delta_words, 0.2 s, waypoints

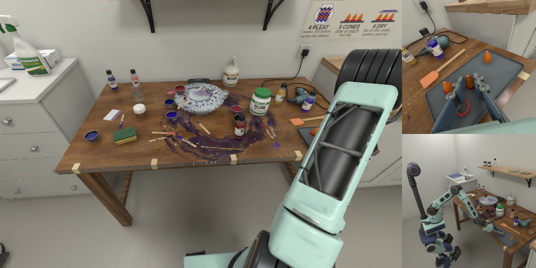R 597 576 574, 37 57 73, 89 -1 -45, 24. Base. Head -4 45. Camera 615, 0 71 71, 100 0 0

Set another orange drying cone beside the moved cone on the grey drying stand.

R right 0 open 14
